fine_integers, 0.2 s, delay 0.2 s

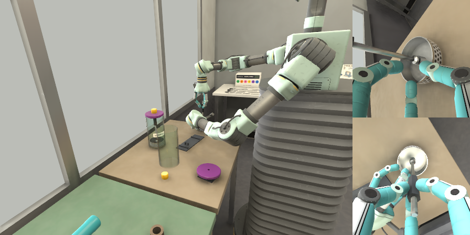R 533 -118 167, 0 0 -100, -94 -35 0, 12, tips 0 -12 146, 16 7 146, -11 7 146. L 532 -84 50, 15 -86 -49, -90 9 -43, 28, tips 0 22 147, 19 -10 146, -19 -11 147. Base. Camera 164 1010 520, 42 -84 -34, -90 -43 -5
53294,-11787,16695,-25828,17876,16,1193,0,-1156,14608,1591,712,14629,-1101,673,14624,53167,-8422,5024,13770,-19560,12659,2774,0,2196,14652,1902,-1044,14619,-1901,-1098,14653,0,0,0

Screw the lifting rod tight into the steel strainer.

53295,-11788,16738,-13360,28435,15,0,0,-255,14099,88,220,13902,108,-140,13908,52990,-8267,4290,13809,-19666,12548,3309,0,2593,14751,1938,-1053,14631,-2402,-794,14708,10,-4,-1
